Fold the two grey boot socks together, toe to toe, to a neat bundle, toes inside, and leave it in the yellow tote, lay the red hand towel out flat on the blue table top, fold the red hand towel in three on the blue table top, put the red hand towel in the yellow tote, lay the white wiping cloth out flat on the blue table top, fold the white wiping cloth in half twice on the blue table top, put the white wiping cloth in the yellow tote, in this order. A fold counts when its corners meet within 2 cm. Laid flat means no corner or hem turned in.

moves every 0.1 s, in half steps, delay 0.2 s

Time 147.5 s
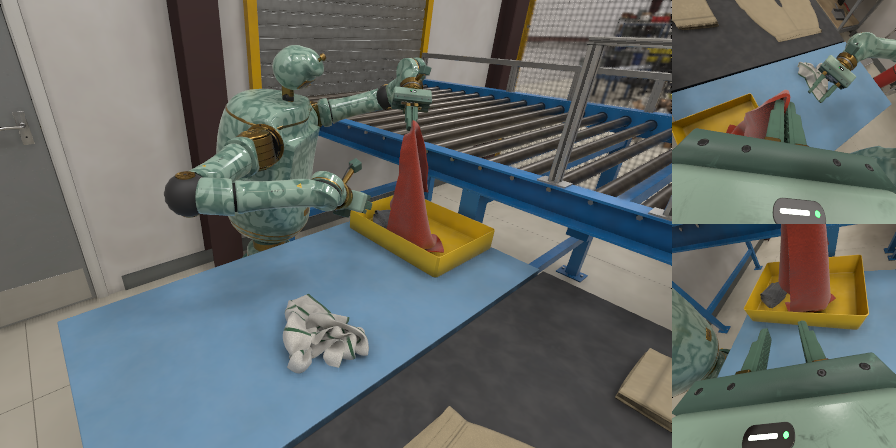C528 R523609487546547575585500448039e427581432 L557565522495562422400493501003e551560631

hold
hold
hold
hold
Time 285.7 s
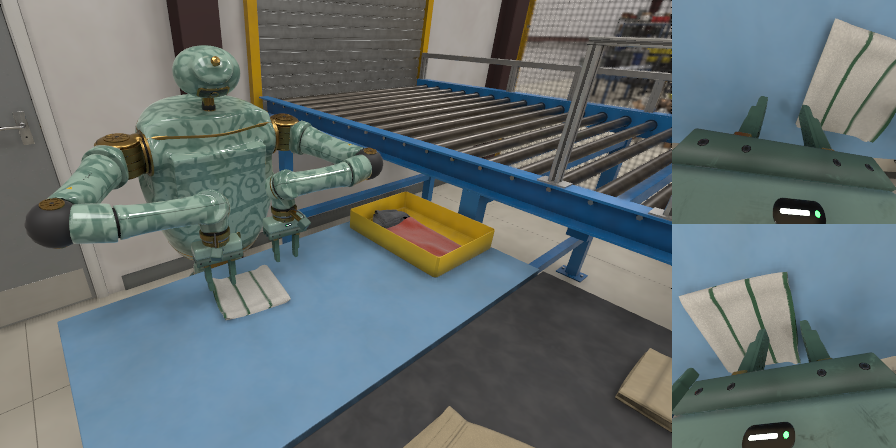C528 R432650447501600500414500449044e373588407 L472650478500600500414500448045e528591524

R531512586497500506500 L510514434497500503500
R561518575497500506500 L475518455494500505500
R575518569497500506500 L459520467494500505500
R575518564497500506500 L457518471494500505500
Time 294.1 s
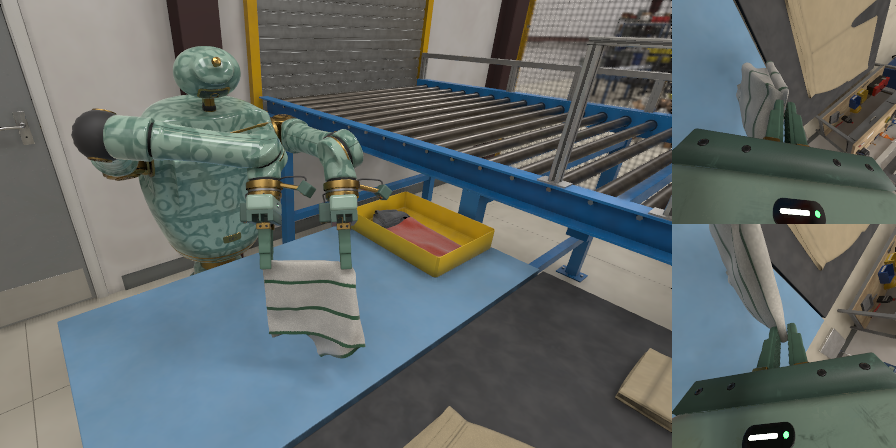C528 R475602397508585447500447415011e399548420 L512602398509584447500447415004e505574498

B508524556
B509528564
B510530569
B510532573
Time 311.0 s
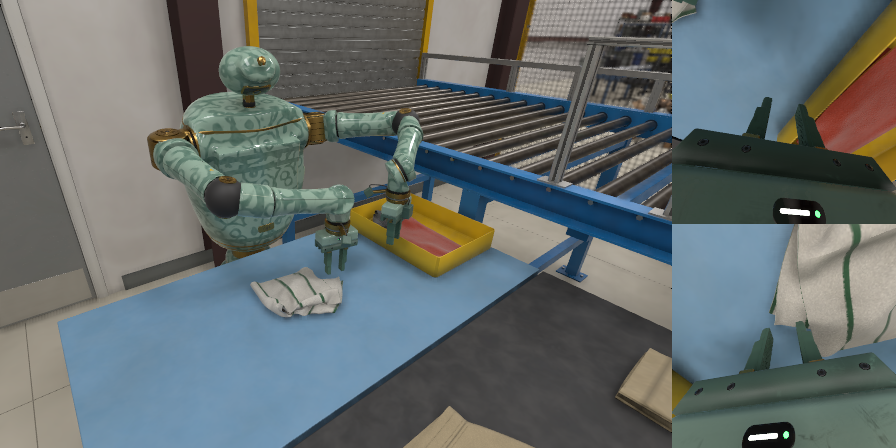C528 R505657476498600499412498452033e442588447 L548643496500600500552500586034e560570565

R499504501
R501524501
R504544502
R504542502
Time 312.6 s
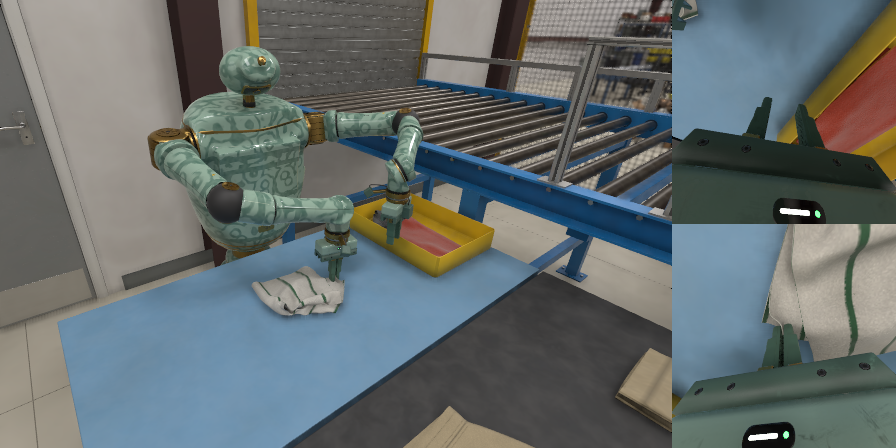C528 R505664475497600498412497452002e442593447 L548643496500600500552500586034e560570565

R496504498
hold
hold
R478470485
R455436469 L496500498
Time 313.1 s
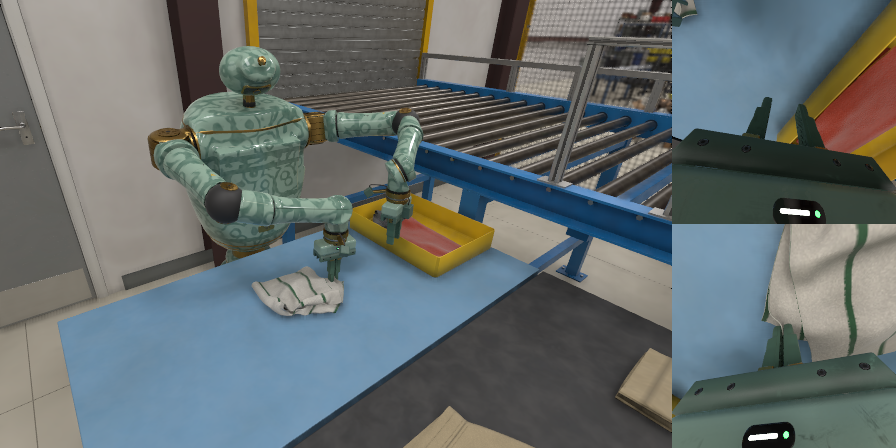C528 R504664475497600498412497452002e442593447 L548643496500600500552500586034e560570565

R431422455501504499500 L476502486
R413426447503508500500 L456506473
R400438442503512500500 L435510459
R396452441501512499500 L421516450500502500500
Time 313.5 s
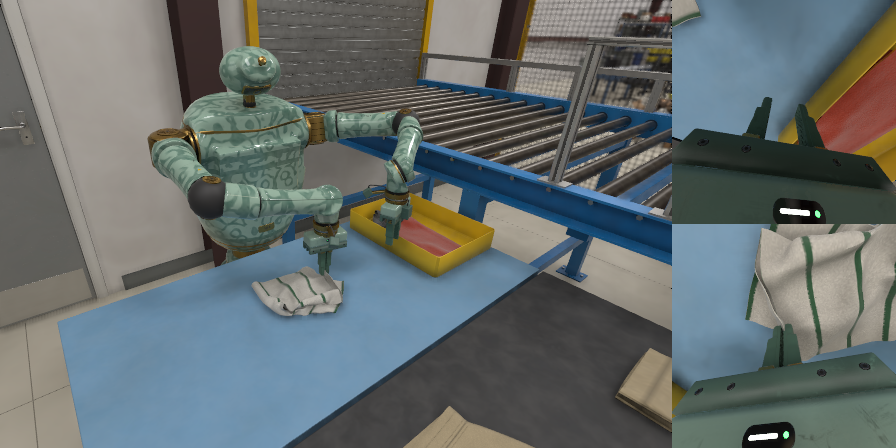C528 R495653469498600498412497453002e432585439 L546643495500600500552500586034e559570563

R407460447501512499500 L416524444500508500500
R424468459503510500500 L414532443499512501500
R447478473 L420538449496518501500
R465484483 L428540455496522501500
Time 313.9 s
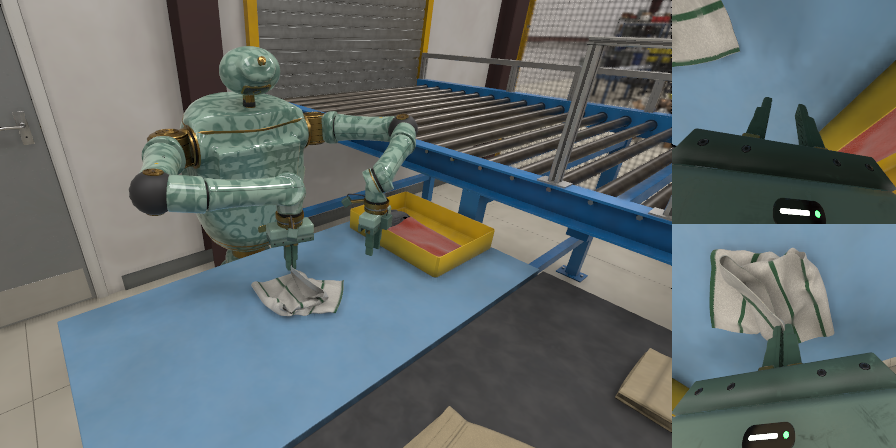C528 R474642456500600500408500461002e409578428 L529647484500600501554499584034e555573549

R476488489 L439536461499520501500
R483492494 L453528470499516501500
R492496497 L474516483499510501500
R497498500
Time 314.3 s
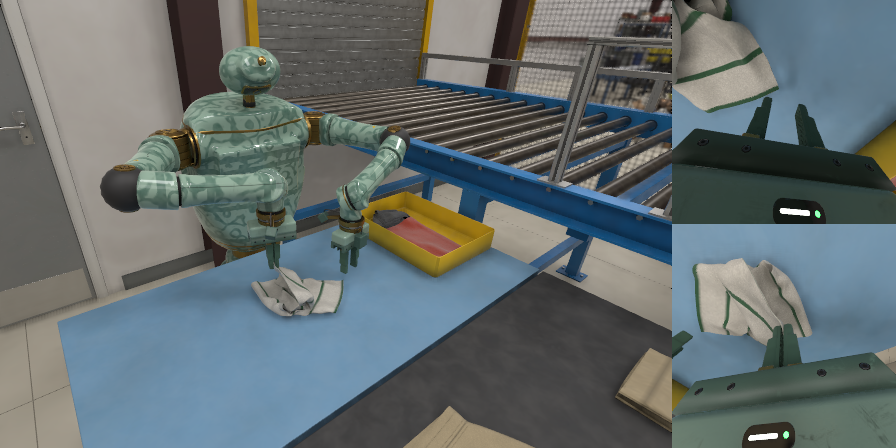C528 R466639452500600500407500463002e398576426 L513655473499600499565501576034e547578534

hold
hold
hold
L500510503
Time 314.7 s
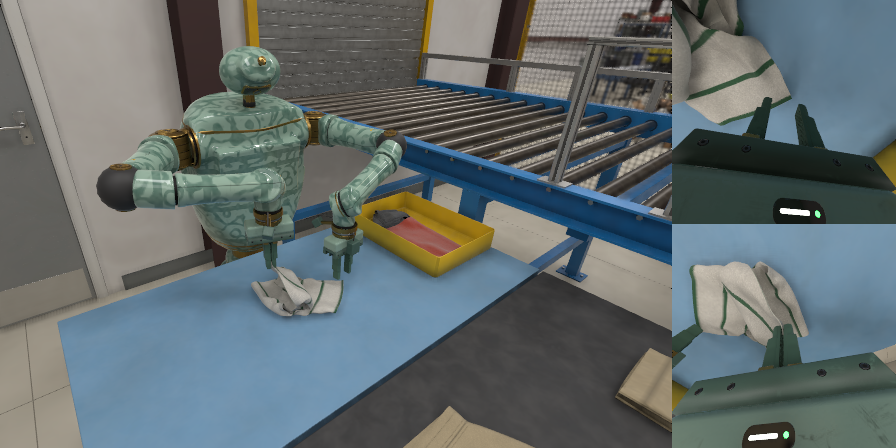C528 R465638451499600501407500462002e397576426 L510657471498600499569502573034e545580531

L497536508497500500500
L495548510
L495538507
L499524501
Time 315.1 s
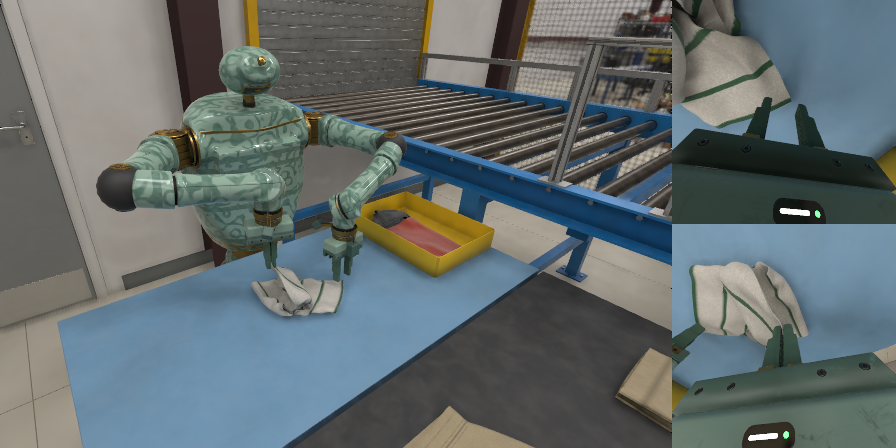C528 R465638451499600501407500463002e397576426 L510661472498600498569502573034e545582532

L500516503
L500512503
R501500499 L500508503
L499506501501500499488
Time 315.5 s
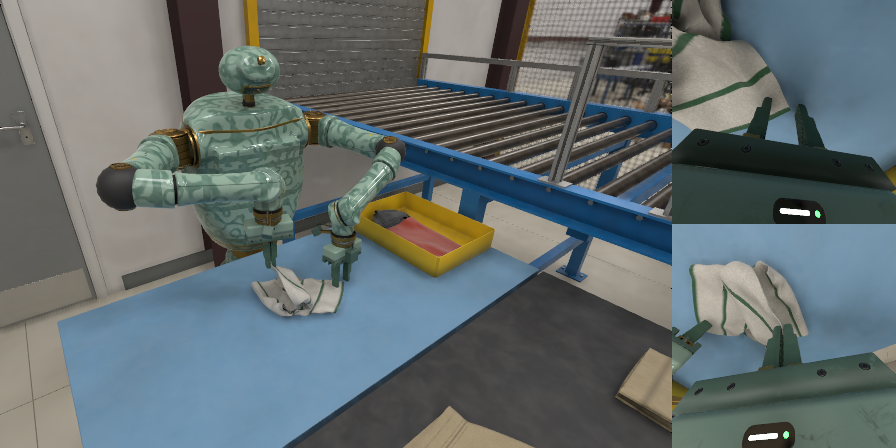C528 R464638451499600500407500463002e397576426 L509665472498600497569504573034e545585532

L496506498
L494504497500500500483
L494504497
L496504498500500500495
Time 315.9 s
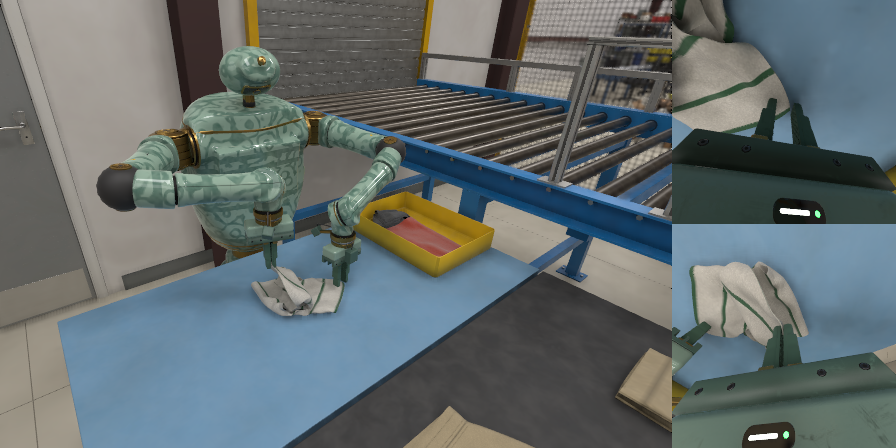C528 R465638451499600501407500463002e397576426 L509665472498600497569504573021e545585532

L494504497500500500495
L494504497
hold
hold
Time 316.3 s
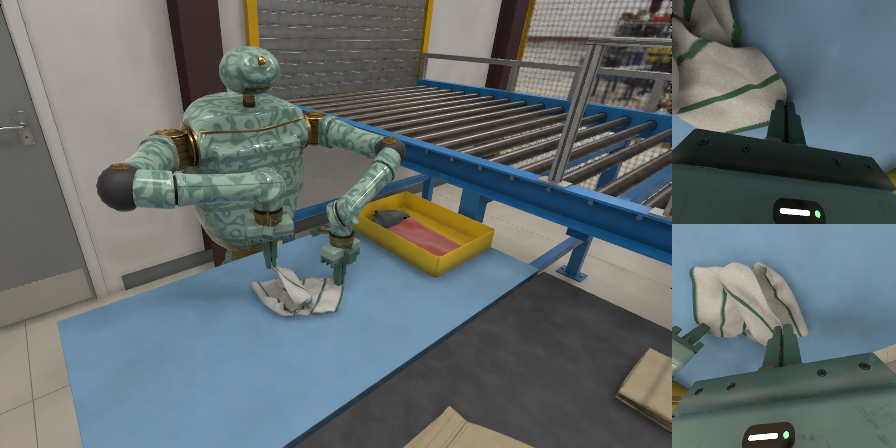C528 R465638451499600500407500463002e397576426 L508665471498600496569504573002e545585531

hold
R499494499 L501494501500498500500
R497488497499502499500 L503482503500496500500
R496478496499502496500 L503464503497494500500
R496470493499502496500 L503446506496490498500
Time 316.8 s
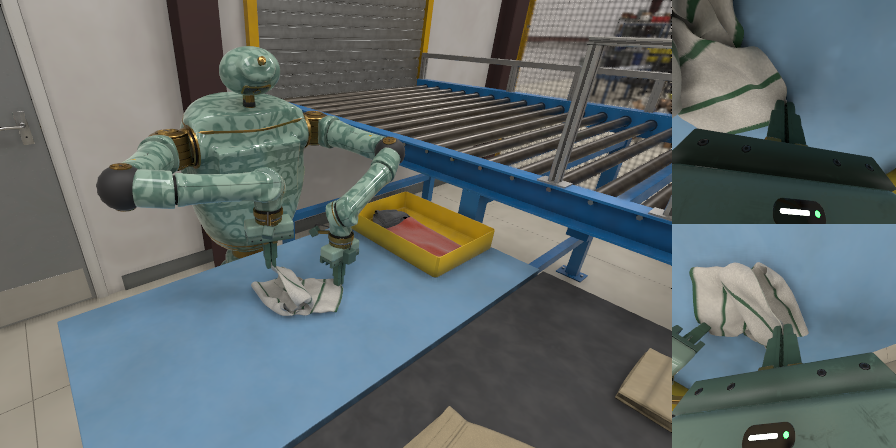C528 R465638451499600501407500463002e397576426 L508665471498600497568504573002e544585531

R493460490497502494500 L505430506496488498500
R495452486496504493500 L508418506496486498500
R496442481496504490500 L510402507493482498500
R497432479495504488500 L514390509490478498500
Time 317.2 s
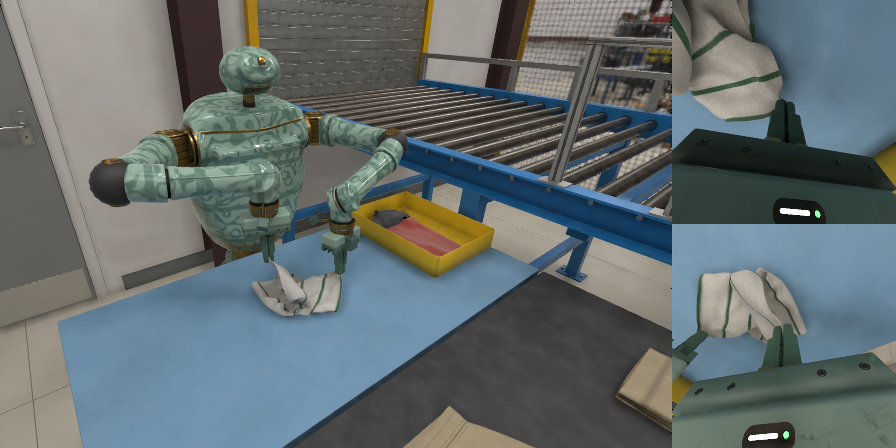C528 R464631449503600499407503464002e394572426 L509654472499600494563506578002e547578534

R500424473492504486500 L517382506487476498500
R504420469491504484500 L520378504485474498500
R506418465489504483500 L524378502480472496500
R510414461488504481500 L527382500477472496500
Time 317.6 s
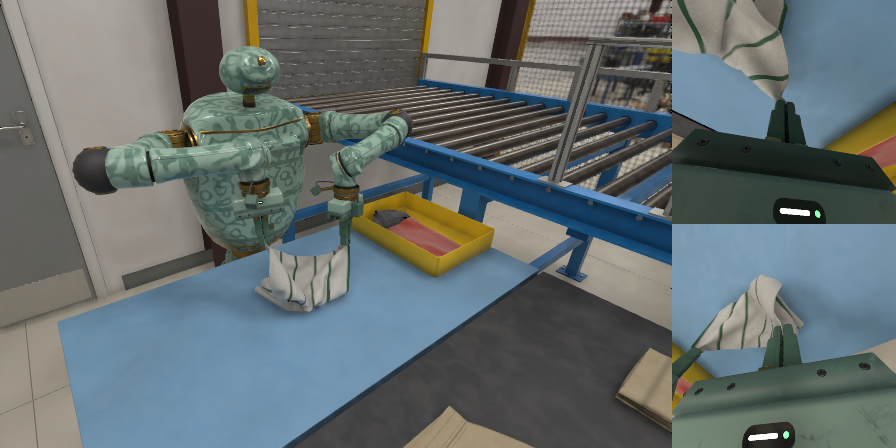C528 R463616444513599494406510467002e387566427 L512630473502599486550511586002e550565541

R516410458485504478500 L531384493476474498500
R520410454483504475500 L536386489472476496500
R525410447480502475500 L539390480469478493500
R529410443478502474500 L543396473468480492500
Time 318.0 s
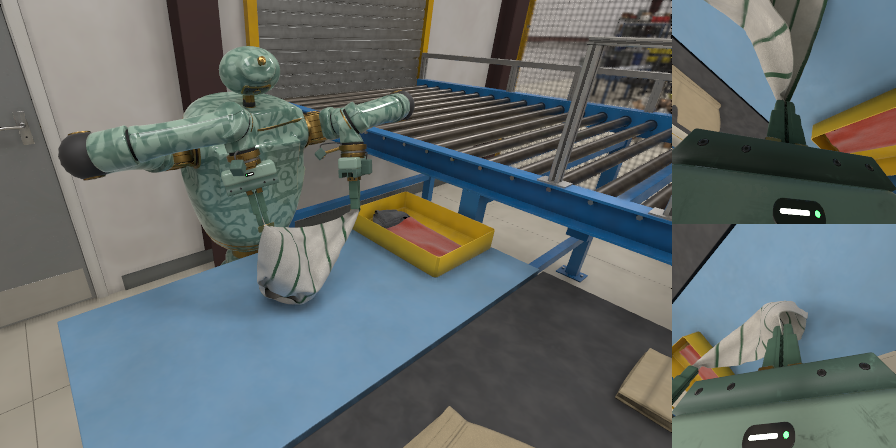C528 R465597435527595485407521468002e382560428 L518603472508595470531526591002e551553551

R536416439476502474500 L551406464468484489500
R541424432474502475500 L556414454468488486500
R548434425474502475500 L562428443468492483500
R554448420474504475500 L565444435470494482500
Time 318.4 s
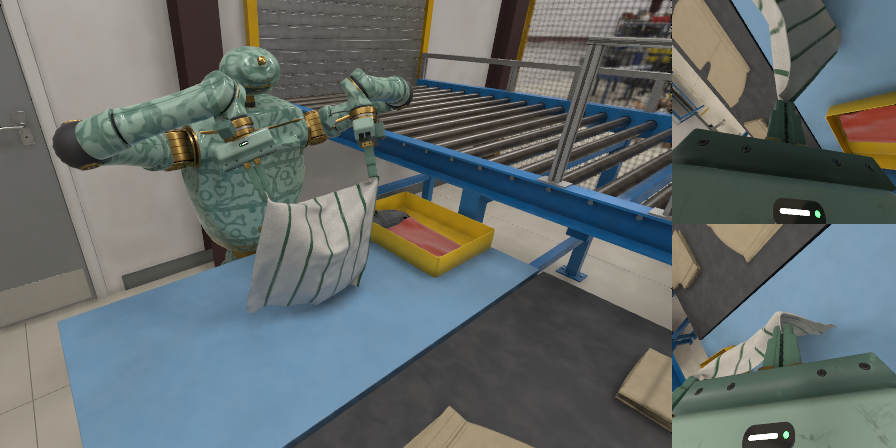C528 R472578422544584470412533465002e380555430 L528580466520584450520546586002e550546557

R561464416474504478500e531506496 L569464425474496481500
R566476412477502481500e537508496 L572478419477498481500
R567490411481502482500e543520493 L574490418479498484500
R566500415482502484500 L571502418481498485500
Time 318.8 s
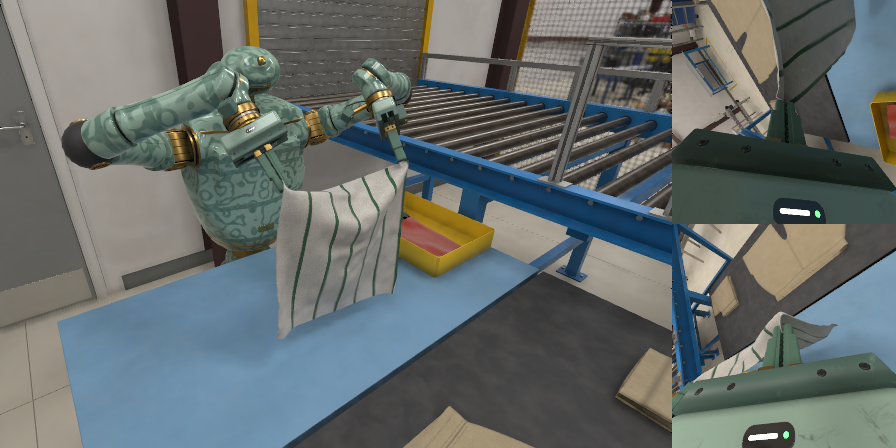C528 R483566404556568454418541460002e386555430 L543567452533568435523561576002e549545554

R558508424485500487500 L562508426483498488500
R551512434488500490500 L553512437486500491500
R542510448489502491500 L543512449490500493500
R534510460492502494500 L533512462495500494500
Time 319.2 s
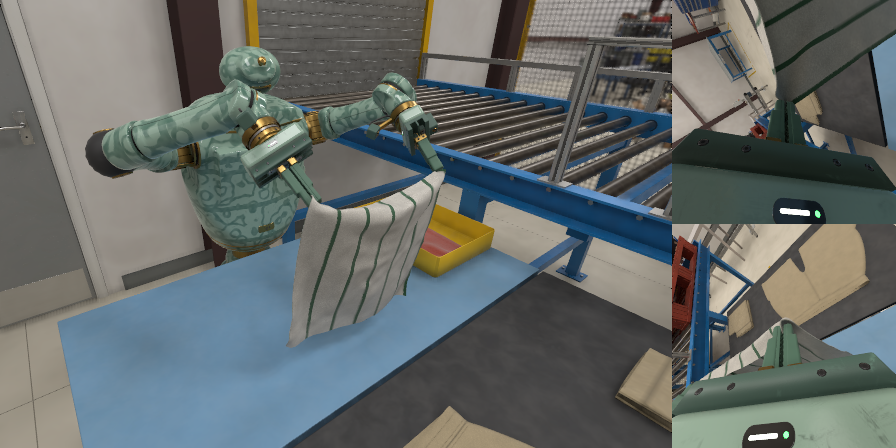C528 R497565385563556445422544456002e396560428 L559567434540555427528568567002e547551544

R522510474496500496500 L521508472495500494500
R513506485497500497500 L512506481
R507502493
R501500499499500499500
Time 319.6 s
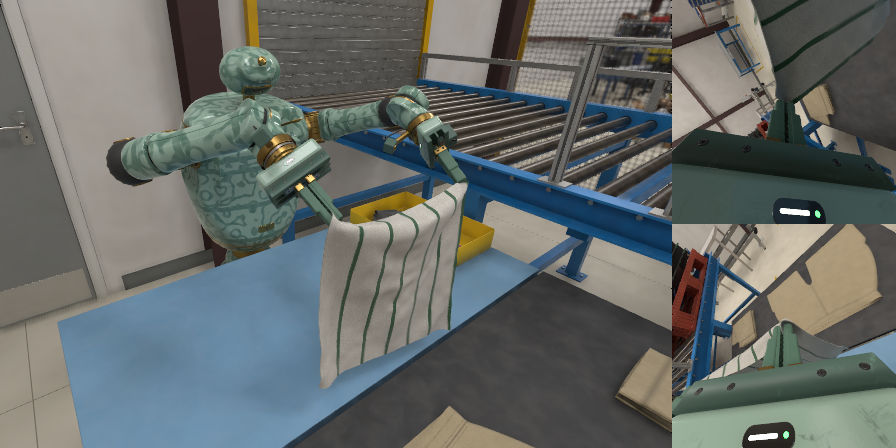C528 R505567375565550442424545454002e404563429 L567569425543550425530571564002e545556537

hold
hold
hold
hold
